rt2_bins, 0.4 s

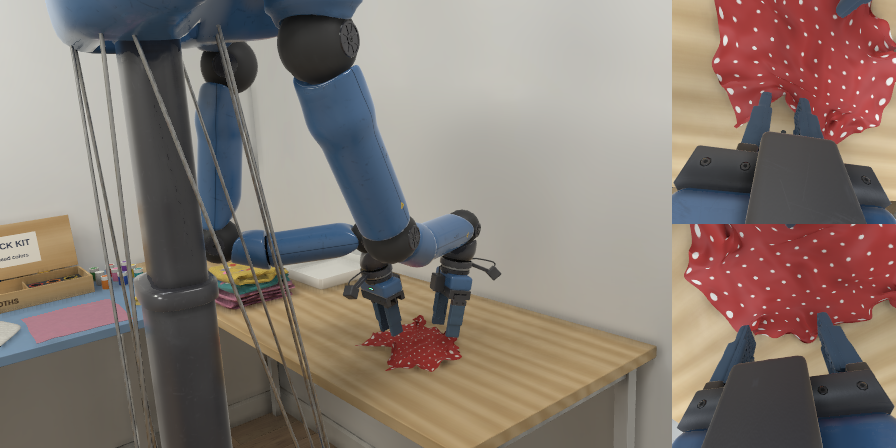R 460 43 851, -20 5 -98, 25 97 0, 73. L 357 108 850, 20 3 -98, 11 -99 0, 29. Base. Camera -304 -1041 1368, 42 88 -20, 89 -44 -7

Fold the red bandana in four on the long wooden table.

0 127 129 125 128 128 128 66 129 129 125 128 128 134 169 128 128 128
